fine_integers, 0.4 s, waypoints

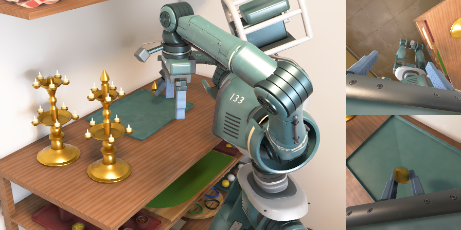R 209 -747 102, 66 9 -74, 13 -99 -1, 27. L 316 156 469, 0 0 -100, 0 -100 0, 110. Base. Camera 523 1102 921, -19 -87 -45, -98 20 2
20875,-74721,10161,-28791,-1789,-11056,2746,31572,15566,46860,-31411,-23,-22,11000,0,0,0

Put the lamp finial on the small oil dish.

20918,-74684,10142,-28760,-1789,-11146,1644,31620,15635,46829,-31418,-28,-12,11000,6096,6427,14
